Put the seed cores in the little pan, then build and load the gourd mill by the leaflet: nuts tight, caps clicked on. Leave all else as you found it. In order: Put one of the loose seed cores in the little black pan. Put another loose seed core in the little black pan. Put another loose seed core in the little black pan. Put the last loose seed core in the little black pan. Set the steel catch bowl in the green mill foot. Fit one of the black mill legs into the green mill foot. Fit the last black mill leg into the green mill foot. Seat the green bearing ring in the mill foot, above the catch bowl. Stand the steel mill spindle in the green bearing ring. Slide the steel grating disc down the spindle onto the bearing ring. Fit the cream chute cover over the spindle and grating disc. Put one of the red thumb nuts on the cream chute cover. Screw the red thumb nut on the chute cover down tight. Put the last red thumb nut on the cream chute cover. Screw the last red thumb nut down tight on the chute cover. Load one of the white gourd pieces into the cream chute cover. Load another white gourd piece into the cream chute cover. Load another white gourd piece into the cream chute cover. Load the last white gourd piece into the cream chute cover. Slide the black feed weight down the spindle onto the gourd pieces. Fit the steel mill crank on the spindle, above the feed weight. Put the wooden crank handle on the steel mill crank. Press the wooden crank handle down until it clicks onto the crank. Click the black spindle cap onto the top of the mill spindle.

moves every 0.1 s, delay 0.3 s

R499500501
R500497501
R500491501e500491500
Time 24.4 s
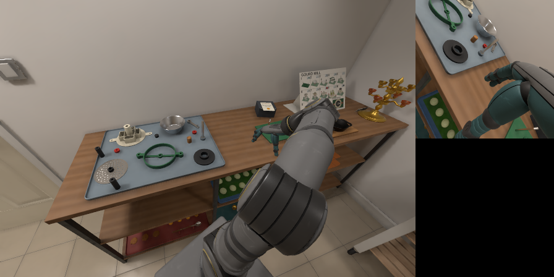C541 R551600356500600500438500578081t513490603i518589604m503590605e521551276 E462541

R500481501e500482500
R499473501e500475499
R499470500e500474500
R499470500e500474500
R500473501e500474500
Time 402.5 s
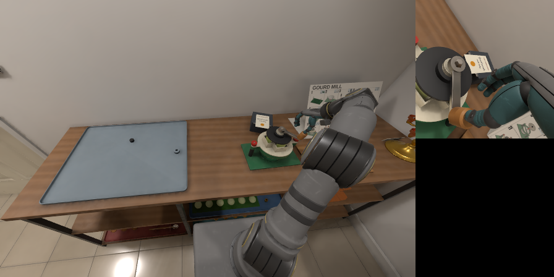C547 R599612372501600499466501594034t515516605i520563606m505563606e556558294 E494547

hold
R498510502t502505500
R498501503t502505500
R498495504t502504500
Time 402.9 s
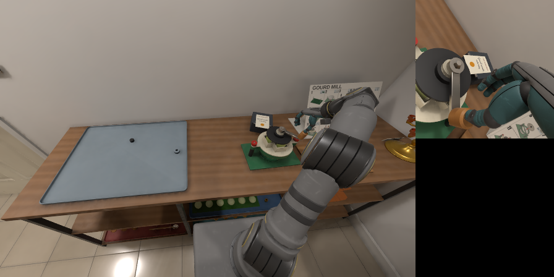C547 R599612372501600499466502594034t515517605i520563606m505563606e556558294 E494547

R498486504t502503500
R498476502t501501499i500501499m500501499
R499471500t498497500m500501500
R499474500t497495500
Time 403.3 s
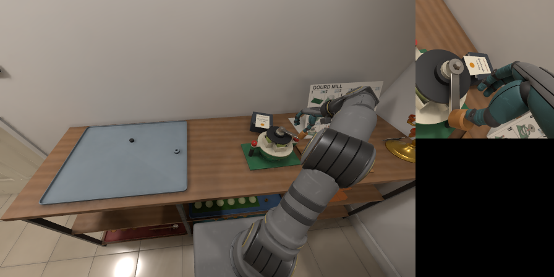C547 R598611372501600499465501594032t515519605i520563606m505563606e556558293 E494547

R500483500m500501500
Rt498497500
hold
hold
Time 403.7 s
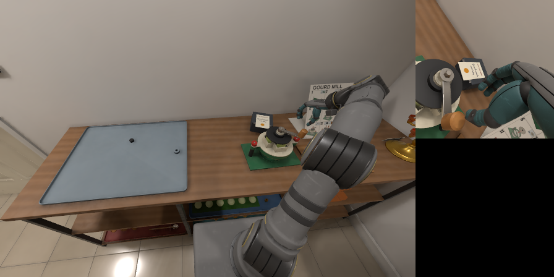C547 R598602373500600500465500594035t514516605i520564605m505564605e555558293 E494547

hold
B500504500
B500513500
B500525500
B500536500
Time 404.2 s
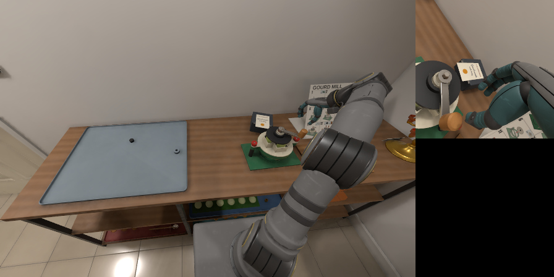C547 R598601372500600500465500594037t513514605i520564605m505565605e555558293 E494547

B500545500
B500553500
B500560500
B501566500
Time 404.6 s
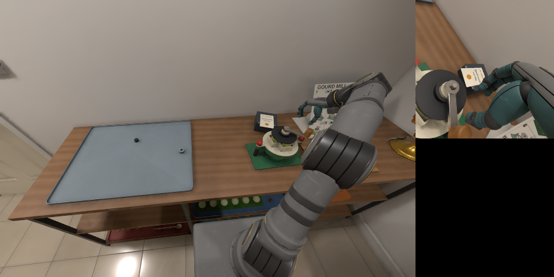C547 R597601372500600500465500594037t513514605i520564605m505565605e555558293 E494547

B501569500
B500570500
B500570500
B500569500
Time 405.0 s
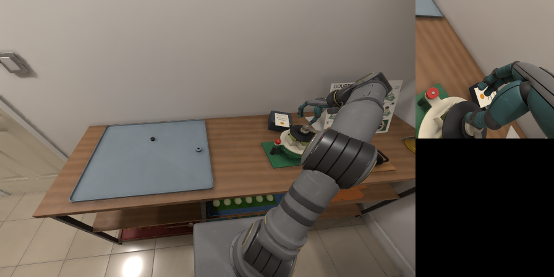C547 R598601373500600500465500594037t513514605i520564605m505565605e555558293 E494547

B500565500
B500559500
B500552500
B500543500
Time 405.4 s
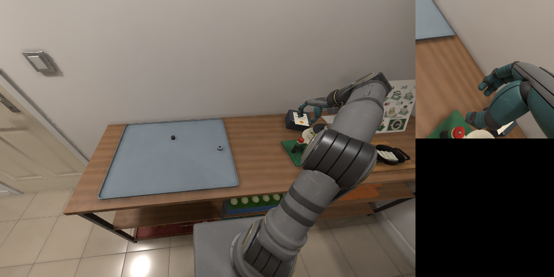C547 R598601372500600500465500594037t513514605i520564605m505565605e556558293 E494547

B501534500
B501523500
B500512500
hold
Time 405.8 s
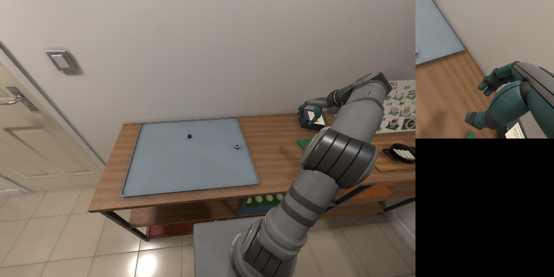C547 R598601372501600500465500594037t513514605i520564605m505565605e556558293 E494547

hold
hold
hold
hold
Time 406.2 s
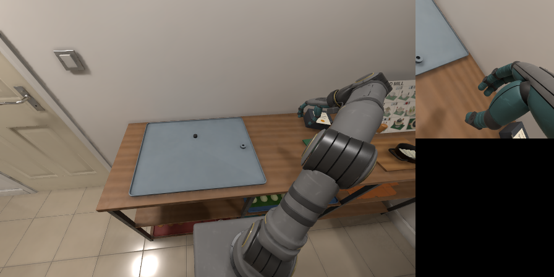C547 R598601372501600500465500594037t513514605i520564605m505565605e556558293 E494547

hold
R486506504500499500500
R471513509500498500500
R455520514500497500500
R446524517500497500500
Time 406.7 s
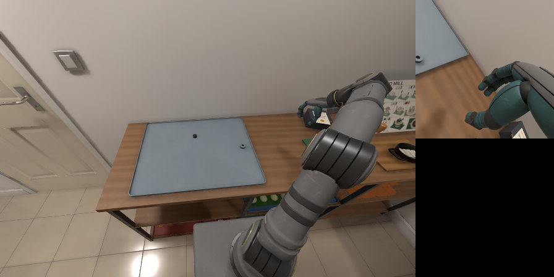C547 R598601372500600500465500594037t513514605i520564605m505565605e555558293 E494547

R442526518500496500500
R440527518500496500500
R439527519500496500500
R439527519500496500500
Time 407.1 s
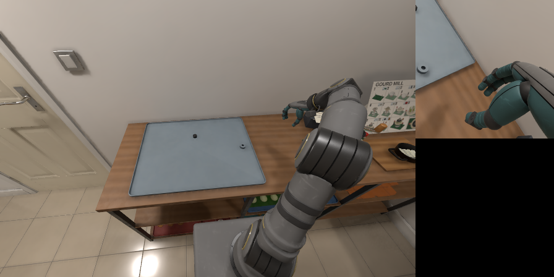C547 R583608377500600500462500593037t513514605i520564605m505565605e550555291 E494547

R439527519500496500500
R440527518500496500500
R440527518500496500500
R440527519500496500500
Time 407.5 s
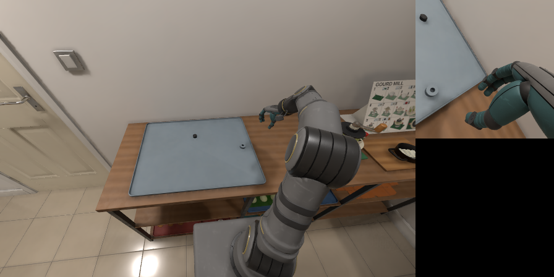C547 R561617384501600500458500591037t513514605i520564605m505565605e545554291 E494547

R440527519500496501500
R440527519500496501500
R440527518500496500500
R439527518500496500500
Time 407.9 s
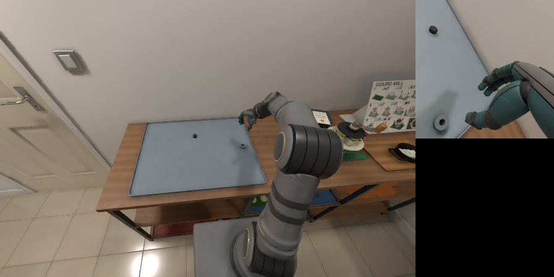C547 R541627390501600500454500589037t513514605i520564605m505565605e541555295 E494547

R440527518501496500500
R440527518501496500500
R440527518501496500500
R440527519501496500500
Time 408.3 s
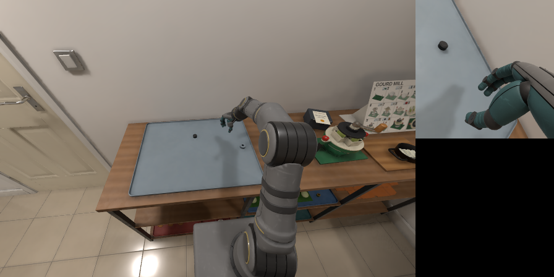C547 R519637396500600499449501586037t513514605i520564605m505565605e537559302 E494547

R440527519500496501500
R442527518500497501500
R447524516500497501500
R456520513501497500500
